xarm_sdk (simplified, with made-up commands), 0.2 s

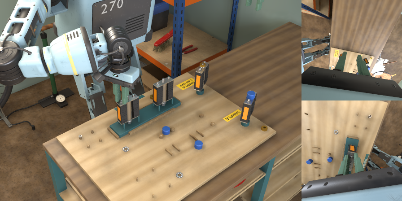R 379 -216 986, 0 0 -100, -91 -42 0, 15. L 436 299 1176, 0 0 -100, 100 1 0, 32. Base. Camera 1187 -723 1762, -61 47 -64, 61 79 0
right.set_servo_cartesian([379.3, -216.4, 986.1, 179.8, 0.2, -65.0])
right.set_gripper_position(119)
left.set_servo_cartesian([436.1, 298.5, 1176.3, -179.9, 0.2, 90.8])
left.set_gripper_position(246)
base.move(0.0, 0.0, 0.0)

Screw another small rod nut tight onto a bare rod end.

right.set_servo_cartesian([379.3, -216.4, 988.1, 179.8, 0.2, -57.5])
right.set_gripper_position(187)
left.set_servo_cartesian([436.0, 298.5, 1175.9, -179.9, 0.2, 90.8])
base.move(0.0, -0.1, 0.0)
